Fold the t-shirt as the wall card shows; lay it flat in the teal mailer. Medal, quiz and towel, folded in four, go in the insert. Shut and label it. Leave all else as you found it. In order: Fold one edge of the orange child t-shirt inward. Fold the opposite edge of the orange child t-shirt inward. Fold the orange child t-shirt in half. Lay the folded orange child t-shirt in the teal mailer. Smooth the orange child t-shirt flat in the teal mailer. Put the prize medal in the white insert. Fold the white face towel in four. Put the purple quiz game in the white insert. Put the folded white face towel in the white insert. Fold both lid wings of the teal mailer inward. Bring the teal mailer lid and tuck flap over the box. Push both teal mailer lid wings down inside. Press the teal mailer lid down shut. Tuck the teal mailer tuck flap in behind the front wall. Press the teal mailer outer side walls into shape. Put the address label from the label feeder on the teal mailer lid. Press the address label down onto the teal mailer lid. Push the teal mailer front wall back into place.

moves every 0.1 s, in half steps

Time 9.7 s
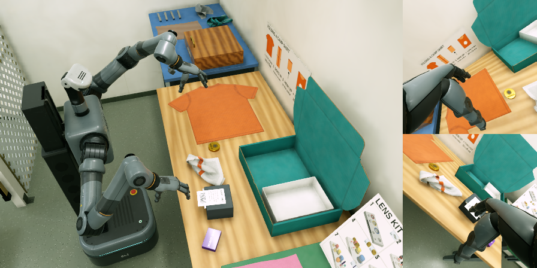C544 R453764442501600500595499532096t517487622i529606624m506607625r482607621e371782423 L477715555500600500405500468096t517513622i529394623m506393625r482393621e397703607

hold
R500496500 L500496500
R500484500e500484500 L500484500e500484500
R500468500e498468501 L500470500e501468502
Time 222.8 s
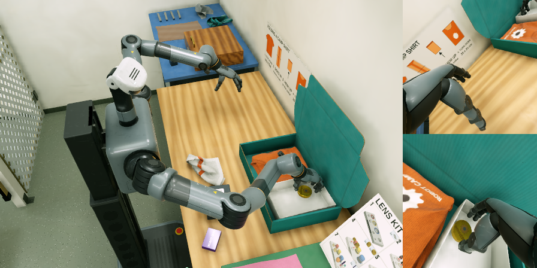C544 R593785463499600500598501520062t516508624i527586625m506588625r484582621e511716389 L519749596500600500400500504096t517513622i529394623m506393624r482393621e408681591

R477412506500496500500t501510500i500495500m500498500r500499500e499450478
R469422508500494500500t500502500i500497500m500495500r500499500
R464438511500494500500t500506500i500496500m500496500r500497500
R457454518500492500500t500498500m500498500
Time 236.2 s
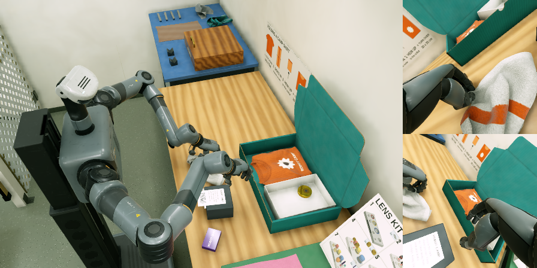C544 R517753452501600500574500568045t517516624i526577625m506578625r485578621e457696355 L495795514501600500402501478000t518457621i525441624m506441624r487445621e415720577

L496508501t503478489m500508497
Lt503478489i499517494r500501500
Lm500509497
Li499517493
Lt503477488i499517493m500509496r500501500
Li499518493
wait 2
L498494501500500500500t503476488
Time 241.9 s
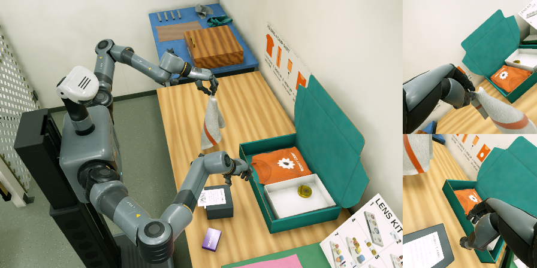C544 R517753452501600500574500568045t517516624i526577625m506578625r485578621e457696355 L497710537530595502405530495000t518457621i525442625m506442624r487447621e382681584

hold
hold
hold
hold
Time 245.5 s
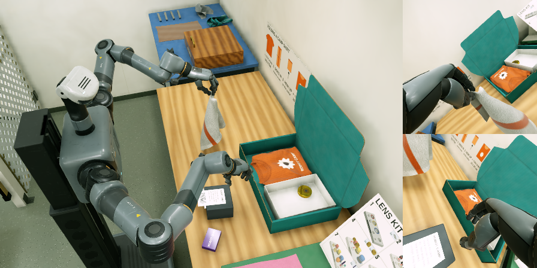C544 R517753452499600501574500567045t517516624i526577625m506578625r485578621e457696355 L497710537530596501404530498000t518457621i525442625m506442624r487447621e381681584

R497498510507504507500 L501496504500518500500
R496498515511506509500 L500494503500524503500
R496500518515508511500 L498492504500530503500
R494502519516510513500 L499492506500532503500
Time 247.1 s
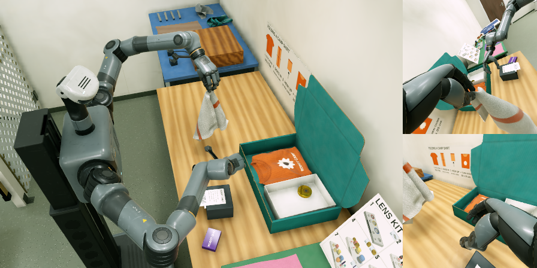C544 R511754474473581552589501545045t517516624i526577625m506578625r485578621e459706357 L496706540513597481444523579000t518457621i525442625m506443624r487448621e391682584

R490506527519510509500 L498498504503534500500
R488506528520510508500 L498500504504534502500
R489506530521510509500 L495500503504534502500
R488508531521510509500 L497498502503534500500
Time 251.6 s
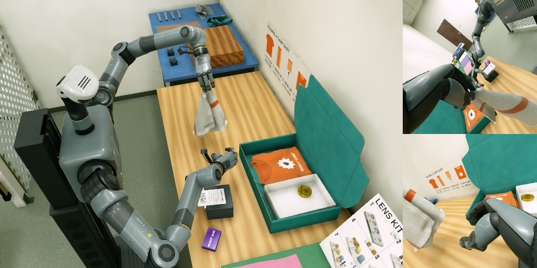C544 R505756489475553581596500530045t517516624i526577625m506578625r485578621e455733361 L493707542528595485496517598000t518457621i525441625m506443624r487448621e397685584

L493500497501494463500
L494502499501494463500
L494504499501494463500
L494504499501494463500
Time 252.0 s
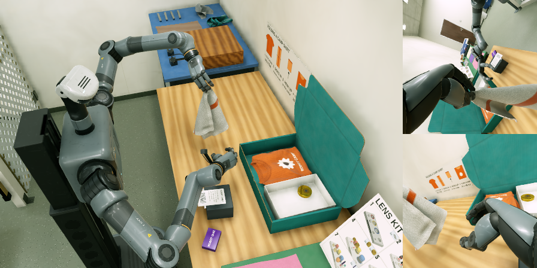C544 R505756489475553581595500530045t517516624i526577625m506578625r485578621e455733361 L493707542554583488496517598000t518457621i525441625m506443624r487448621e383683584

L494502499502494464500
L494502499501494467500
L497504500500494473500
L499502498501496480500
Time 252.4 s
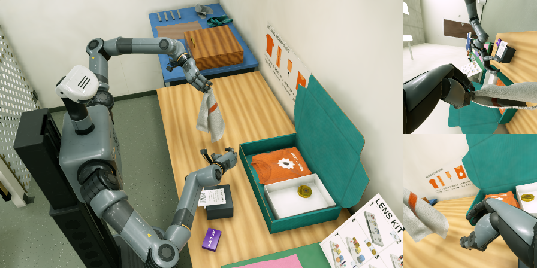C544 R505756489475553581595500530045t517516624i526577625m506578625r485578621e455733361 L493706542574567492495517598000t518457621i525442625m506443624r487448621e372678582

L499502498499498488500
L500500500499500496500
hold
L500500500
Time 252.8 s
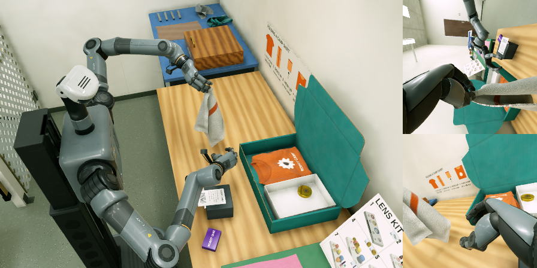C544 R505756489475553581596500530045t517516624i526577625m506578625r485578621e455734361 L493706542577563492495517598000t518457621i525442625m506443624r487448621e370678582

hold
hold
hold
hold
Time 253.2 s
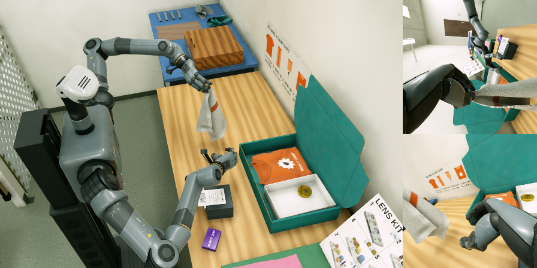C544 R505756489475553581596500530045t517516624i526577625m506578625r485578621e455734361 L493707542577563492496517598000t518457621i525442625m506443624r487448621e370678582

hold
hold
hold
hold
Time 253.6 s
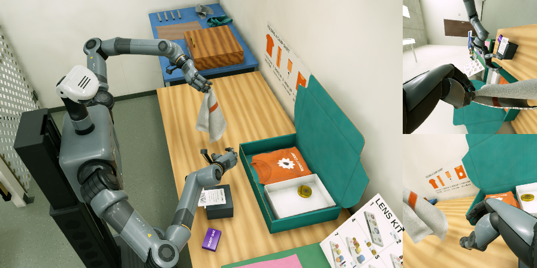C544 R505756489475553581596500530045t517516624i526577625m506578625r485578621e455734361 L493707542577563492496517598000t518457621i525442625m506443624r487448621e370678582

hold
hold
hold
hold
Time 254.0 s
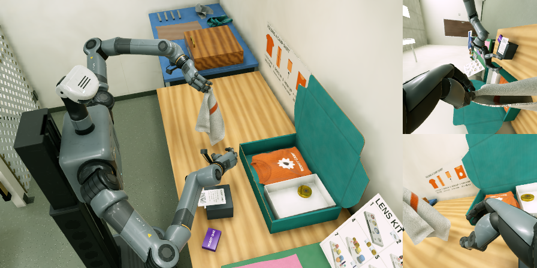C544 R505756489475553581596500530045t517516624i526577625m506578625r485578621e455734361 L493707542577563492496517598000t518457621i525442625m506443624r487448621e370678582

hold
hold
hold
hold
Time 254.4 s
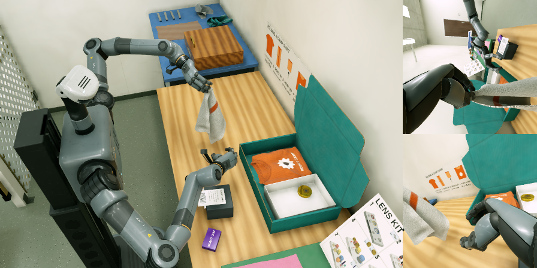C544 R505756489475553581596500530045t517516624i526577625m506578625r485578621e455734361 L493707542577563492496517598000t518457621i525442625m506443624r487448621e370678582

hold
hold
hold
hold
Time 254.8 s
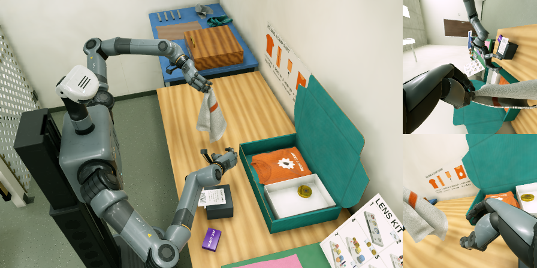C544 R505756489475553581596500530045t517516624i526577625m506578625r485578621e455734361 L493707542577563492496517598000t518457621i525442625m506443624r487448621e370678582

hold
hold
hold
hold
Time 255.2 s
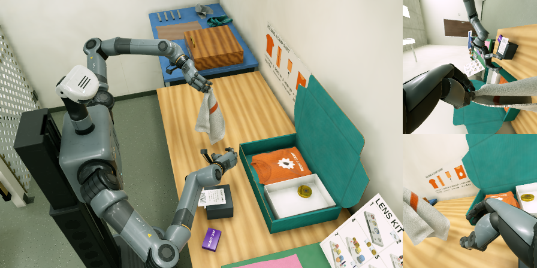C544 R505756489475553581596500530045t517516624i526577625m506578625r485578621e455734361 L493707542577563492496517598000t518457621i525442625m506443624r487448621e370678582

hold
hold
hold
hold
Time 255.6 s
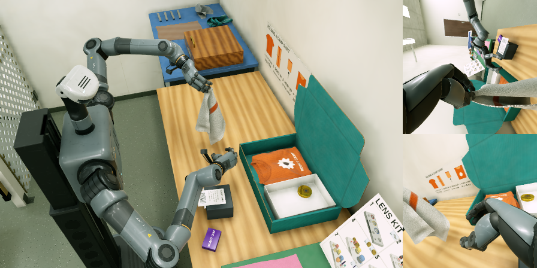C544 R505756489475553581596500530045t517516624i526577625m506578625r485578621e455734361 L493707542577563492496517598000t518457621i525442625m506443624r487448621e370678582

hold
hold
hold
hold
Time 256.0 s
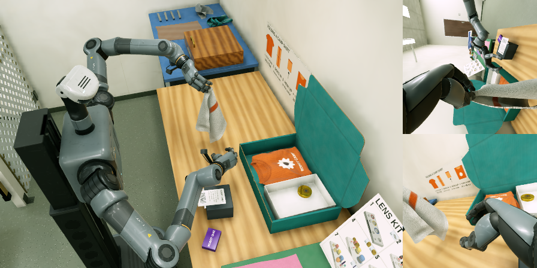C544 R505756489475553581596500530045t517516624i526577625m506578625r485578621e455734361 L493707542577563492496517598000t518457621i525442625m506443624r487448621e370678582

hold
hold
hold
hold
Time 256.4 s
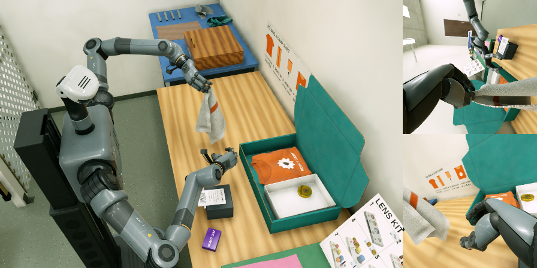C544 R505756489475553581596500530045t517516624i526577625m506578625r485578621e455734361 L493707542577563492496517598000t518457621i525442625m506443624r487448621e370678582

hold
hold
hold
hold
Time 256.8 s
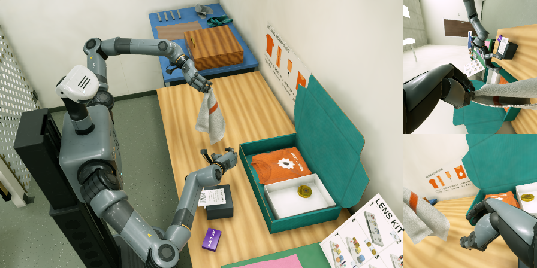C544 R505756489475553581596500530045t517516624i526577625m506578625r485578621e455734361 L493707542577563492496517598000t518457621i525442625m506443624r487448621e370678582

hold
hold
hold
hold
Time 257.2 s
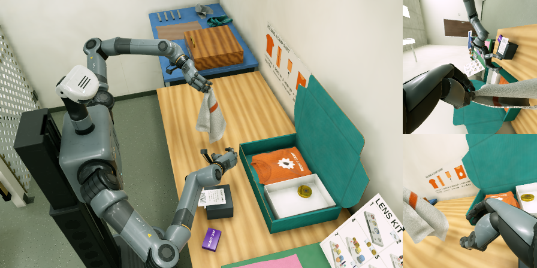C544 R505756489475553581596500530045t517516624i526577625m506578625r485578621e455734361 L493707542577563492496517598000t518457621i525442625m506443624r487448621e370678582

hold
hold
hold
hold
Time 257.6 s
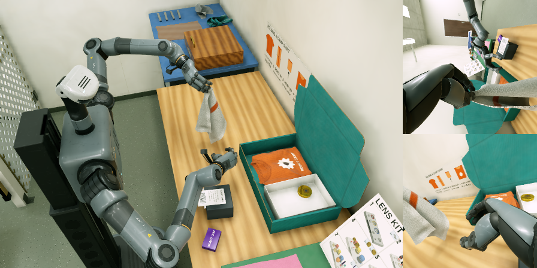C544 R505756489475553581596500530045t517516624i526577625m506578625r485578621e455734361 L493707542577563492496517598000t518457621i525442625m506443624r487448621e370678582

hold
hold
hold
hold
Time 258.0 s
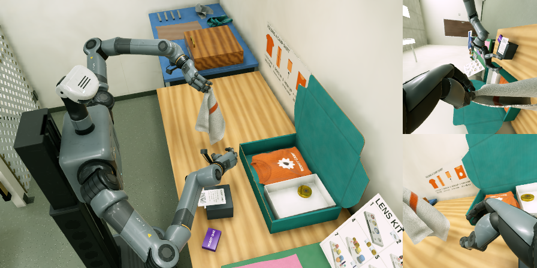C544 R505756489475553581596500530045t517516624i526577625m506578625r485578621e455734361 L493707542577563492496517598000t518457621i525442625m506443624r487448621e370678582

hold
hold
hold
hold
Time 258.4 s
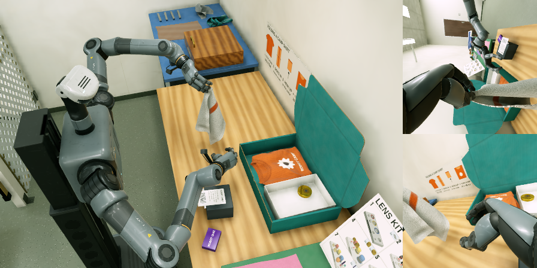C544 R505756489475553581596500530045t517516624i526577625m506578625r485578621e455734361 L493707542577563492496517598000t518457621i525442625m506443624r487448621e370678582

hold
hold
hold
hold
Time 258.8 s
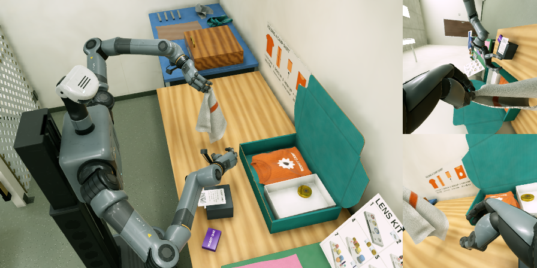C544 R505756489475553581596500530045t517516624i526577625m506578625r485578621e455734361 L493707542577563492496517598000t518457621i525442625m506443624r487448621e370678582

hold
R497502507503496500500i500499500m500499500r500499500
R496504518506492501500t500502500i500498500m500497500r500497500
R494506529508486504500t500504500i500497500m500499500
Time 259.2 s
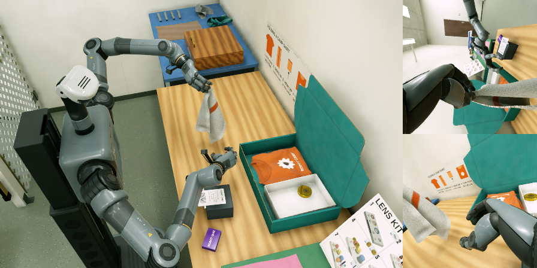C544 R504757491472551581595500533044t517516624i526577625m506577625r485577621e456733362 L493706542577563492496517598000t518457621i525442625m506443624r487448621e370678582

R492508540511480505500t500502500m500498500
R490508549515474507500t500503500i500497500r500498500
R488510555515472507500t500509498i500494499m500496499r500497500
R491508553512474506500t500501500i500499500m500499500e573392568
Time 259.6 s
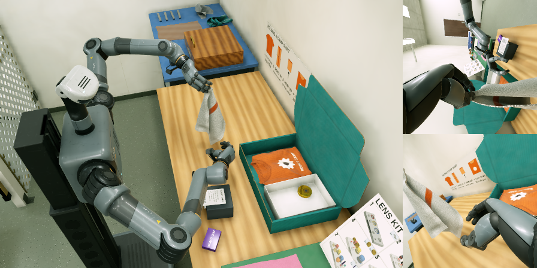C544 R501759502455541579587500550035t517522623i526572625m506574624r485574621e467723370 L493707542577563492495517598000t518457621i525442625m506443624r487448621e370678582

R493506549512476506500t500506499i500496499m500497500r500498500e565390581
R491506550510474507500t500498500i500501500e553412599
R490508556509474509500t500501500i500498500m500499500r500499500e538446605 Le497500500
R488508555507472507500t500505500i500497500m500499500e527476601
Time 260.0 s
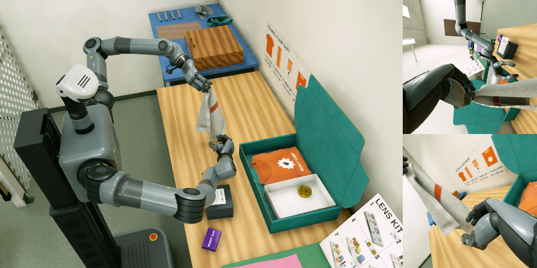C544 R499760512440533573577500564031t517524623i526571624m506572624r485572621e479704391 L493706542577563492495517598000t518457621i525442625m506443624r487448621e370677582

R487508551507476507500t500500501i500500501e516496589
R492502540506482505500t500497500i500502500e508498570
R491502526502486503500t500496500e504504547
R495502513501492502500i500501500e499510520
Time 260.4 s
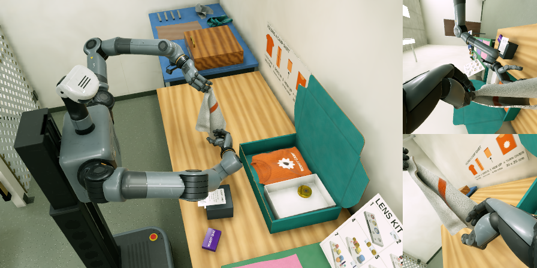C544 R496761522427527563565500576031t517524623i526570625m506571624r485572621e481704407 L493707542577563492495517598000t518457621i525442625m506443624r487448621e370678582

Re500504507 L499498498
hold
hold
hold
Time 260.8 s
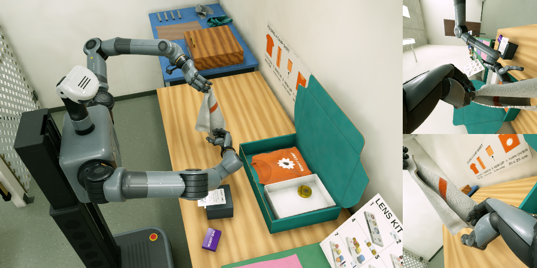C544 R496761523425526561563500577032t517523623i526571625m506571624r485572621e481704408 L493707542577563492496517598000t518457621i525442625m506443624r487448621e370678582

hold
hold
hold
hold
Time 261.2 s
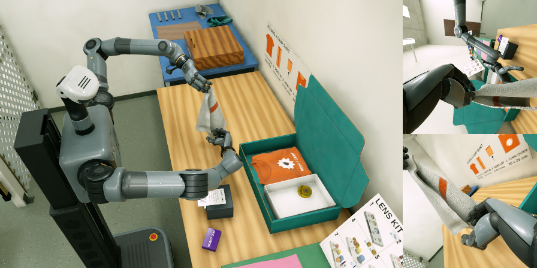C544 R496761523425526561563500577032t517523623i526571625m506571624r485572621e481704407 L493707542577563492496517598000t518457621i525442625m506443624r487448621e370678582

hold
hold
hold
hold
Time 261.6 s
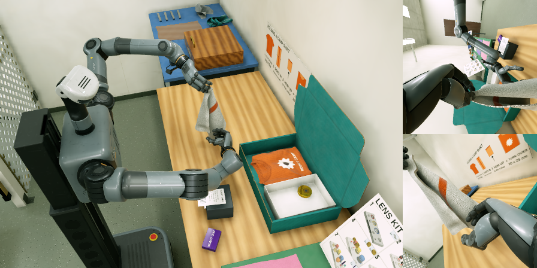C544 R496761523425526561563500577032t517523623i526571625m506571624r485572621e481704407 L493707542577563492496517598000t518457621i525442625m506443624r487448621e370678582

hold
hold
hold
hold
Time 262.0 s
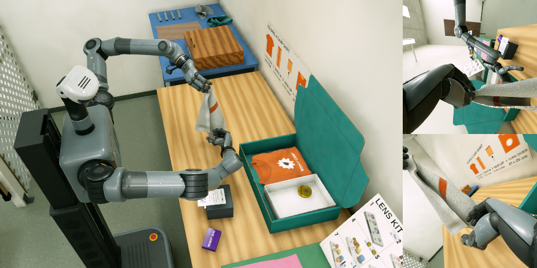C544 R496761523425526561563500577032t517523623i526571625m506571624r485572621e481704407 L493707542577563492496517598000t518457621i525442625m506443624r487448621e370678582

hold
hold
hold
R499500506
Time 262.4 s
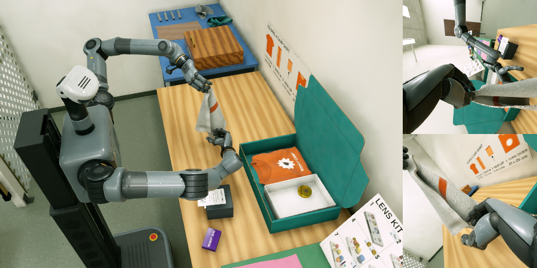C544 R496761523425526561563500577032t517523623i526571625m506571624r485572621e481704407 L493707542577563492496517598000t518457621i525442625m506443624r487448621e370678582

R500500510
R500500517
R497500524501502502500
R495500531
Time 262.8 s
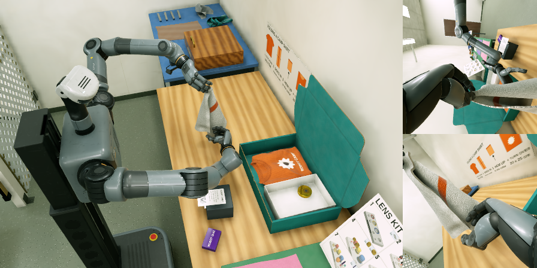C544 R495761527426525562564500577032t517523623i526571625m506571624r485572621e481706410 L493707542577563492496517598000t518457621i525442625m506443624r487448621e370678582

R493498532
R488498531
R485500528499498498500
R481500518499494498500
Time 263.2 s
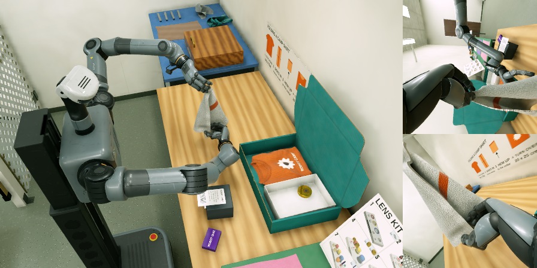C544 R493761534425526561563500578032t517523623i526571625m506571624r485572621e480707415 L493707542577563492496517598000t518457621i525442625m506443624r487448621e370678582

R479498508500492500500
R482500503500492500500
R486500500500494500500
R493498500500496500500
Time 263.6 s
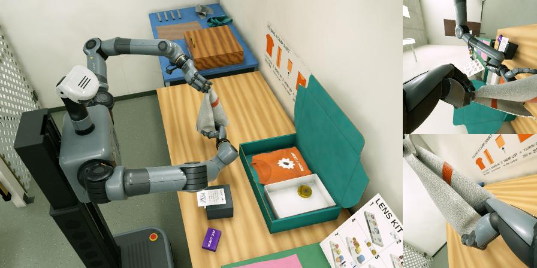C544 R489761534422526557559500581032t517523623i526571625m506571624r485572621e480707417 L493707542577563492496517598000t518457621i525441625m506443624r487448621e370678582

hold
hold
hold
hold
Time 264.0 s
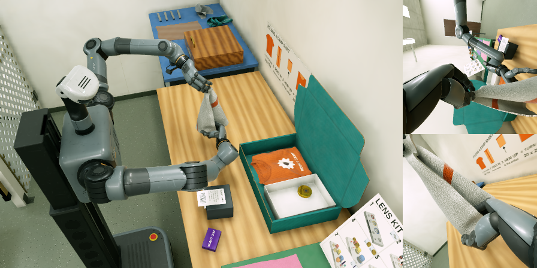C544 R489761534422526556558500581032t517523623i526571625m506571624r485572621e480706417 L493707542577563492496517598000t518457621i525442625m506443624r487448621e370678582

hold
hold
hold
hold
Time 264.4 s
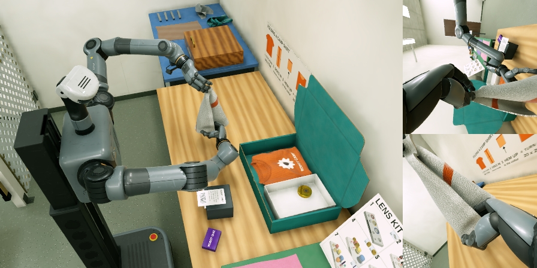C544 R489761534422526556558500581032t517523623i526571625m506571624r485572621e480706417 L493707542577563492496517598000t518457621i525442625m506443624r487448621e370678582

hold
hold
hold
R505500497i500499500m500499500r500499500
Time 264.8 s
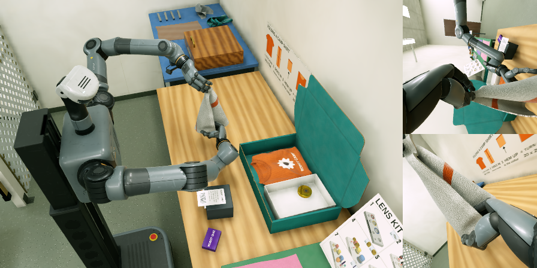C544 R489761534422526556558500581032t517523623i526571625m506571624r485572621e480706417 L493707542577563492496517598000t518457621i525442625m506443624r487448621e370678582

R511498495t500501500i500498500m500498500r500498500
R516498491t500504500i500497500m500499500r501494500
R516498491t500501500m500498500r500498500
R516498491t500502500i500497500m500499500r500496500
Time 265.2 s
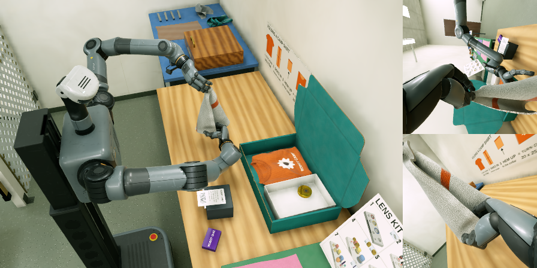C544 R492761532422526556558500581028t517525623i525568625m506569624r486568621e480706417 L493707542577563492496517598000t518457621i525442625m506443624r487448621e370678582

R513496494t501509498i500494498m500497499r500496500
R508498497t500501500i500498500m500499500r500499500
Ri500502501r500503500
Ri500504501
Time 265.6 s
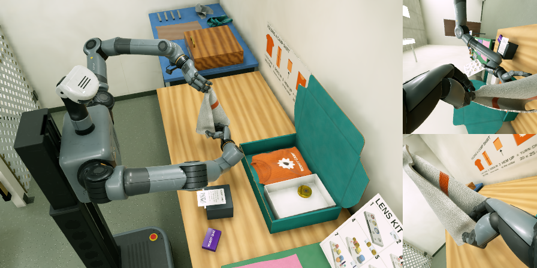C544 R494760532422526556558500581023t517528623i525566625m506568624r486566621e480706418 L493707542577563492496517598000t518457621i525442625m506443624r487448621e370678582

Rt500500501i500499500m500498501r500499500
Rt500502500i500496499m500499500r501494500
Rt501510498i499492498m500498499r501493500
Rt500502500i500499500m500499500r500498500
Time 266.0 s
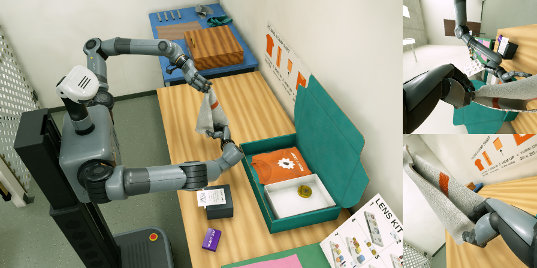C544 R494760532422526556558500581016t518532622i525562624m506566624r486562621e480706418 L493707542577563492496517598000t518457621i525442625m506443624r487448621e370678582

Rt500507498i500498499m500497499r500498500
Rt499499501i500500501m500496500r500501500
Rt500505499i500497500m500498500r500498500
Rt500497502i500501501r500501500
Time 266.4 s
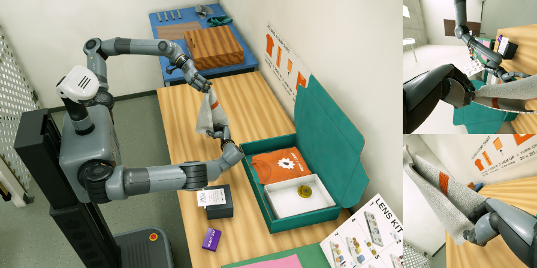C544 R494760532422526556558500581011t517534622i525561624m506563624r486561621e480706418 L493707542577563492496517598000t518457621i525442625m506443624r487448621e370678582

Rt500502500i500498500m500499500r500497500
Rt501511497i499493498m500496499r500496500
Rt500502500i500498500m500496500r500498500
Rt500505499i500497499m500499500r500497500
